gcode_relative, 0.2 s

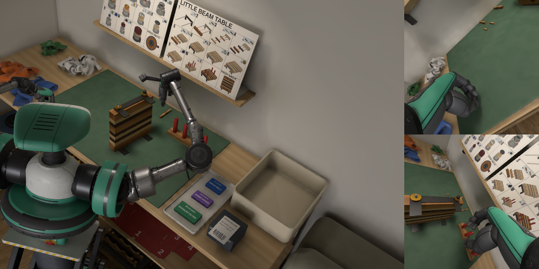R 539 -246 1161, 0 0 -100, 97 24 0, 26, tips 15 26 125, 24 68 126, 7 68 125, -10 41 66, -21 39 60. L 638 345 873, 0 0 -100, -87 50 0, 6, tips 15 -34 124, 24 -55 125, 6 -55 125, -9 -41 57, -21 -41 51. Base. Camera -799 -521 2232, 74 5 -67, 19 -97 14

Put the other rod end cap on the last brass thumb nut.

T1 G91 G1 X0.0 Y0.0 Z0.0 A0.0 B0.0 C0.0 S26.2
T2 G91 G1 X-0.2 Y0.0 Z0.9 A0.0 B0.0 C0.0 S0.0
T2 M100 (ring) -0.9 -0.9 -1.0
